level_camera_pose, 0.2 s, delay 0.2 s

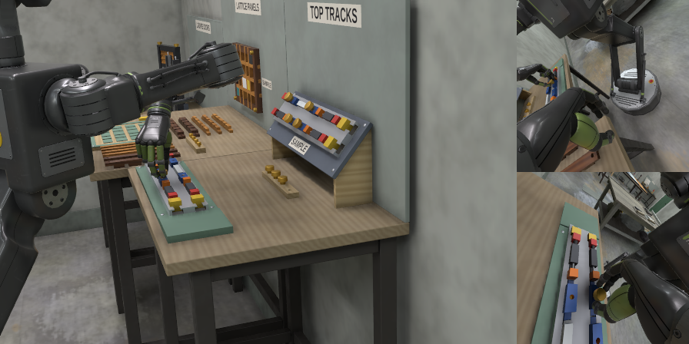R -269 450 1614, -1 100 0, -19 0 -98, 25, tips 15 26 124, 24 67 125, 6 67 125, -10 40 65, -21 39 59. L -557 451 1910, 0 100 0, -20 0 98, 30, tips 15 -24 124, 24 -69 125, 6 -70 125, -10 -40 66, -21 -39 60. Base. Camera 516, -2 28 96, 100 6 0
R433613653499600500481500402025t500500500i500500500m500500500r500500500l500500500 L361613727500600500480500598030t500500500i500500500m500500500r500500500l500500500 B500500500

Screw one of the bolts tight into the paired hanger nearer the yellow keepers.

R433613653500600499537500407017t500505500i500496499m500496500
